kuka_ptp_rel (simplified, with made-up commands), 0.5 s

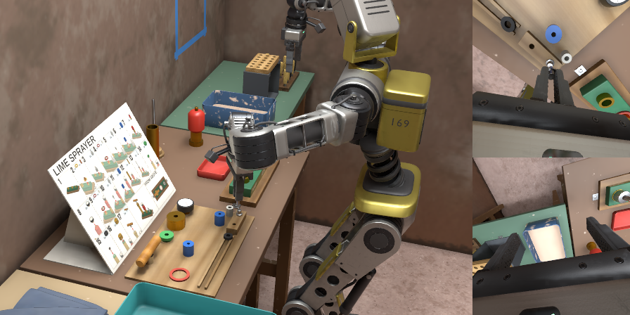R joints -9 103 27 123 -69 98 -141, 312 -346 280, 0 0 -100, 0 100 0, 110. L joints 94 60 -111 131 80 -76 -76, 320 214 92, 0 0 -100, 53 -85 0, 11. Torso joints 397. Base. Camera -106 1689 1021, 25 -85 -47, -95 -30 4

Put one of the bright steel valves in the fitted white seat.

R: PTP_REL {A1 -0.05, A2 -0.16, A3 -0.11, A4 0.20, A5 -0.21, A6 -0.10, A7 0.11}
L: PTP_REL {A1 -1.32, A2 -24.53, A3 6.32, A4 -8.31, A5 4.84, A6 -2.08, A7 15.62}
L: GRIP(7.4)
SET_torso({t1 1.5})
